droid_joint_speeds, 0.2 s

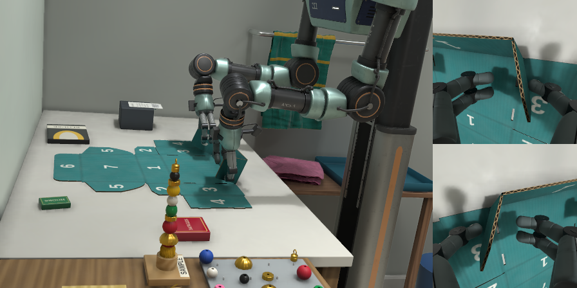R joints -3 -7 97 16 -99 -85, 386 -113 840, -7 38 -92, 6 93 37, 46, tips 0 -40 135, 12 22 131, -12 23 130. L joints -2 -8 97 14 -99 -86, 388 107 840, -7 -38 -92, -6 93 -37, 47, tips 0 41 135, 12 -22 130, -12 -22 130. Torso joints 831. Base. Camera 759 1385 1270, -25 -93 -27, -97 23 11

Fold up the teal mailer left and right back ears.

[0.15, 0.18, -0.17, 0.16, -0.21, 0.92, 0.58, 0.000, 0.045, -0.019, 0.000, 0.017, 0.001, 0.000, 0.017, 0.001, 0.15, 0.17, -0.18, 0.12, -0.20, 0.96, 0.58, 0.000, -0.047, -0.020, 0.000, -0.016, 0.002, 0.000, -0.018, 0.002, 0.000, 0.000, 0.000, 0.00]
